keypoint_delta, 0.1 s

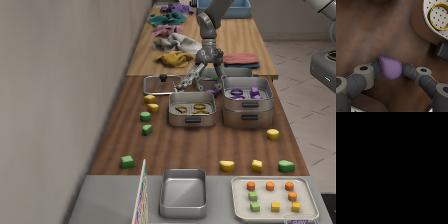R 152 758 2033, -1 93 -37, -92 -15 -36, 31, tips 0 -28 176, 30 125 156, 0 26 178, -30 123 159. Base. Camera 788, -1 39 92, 100 2 0

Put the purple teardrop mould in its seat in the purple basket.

R500500500486499494514503505t500503499i500497503m500494498r500499500
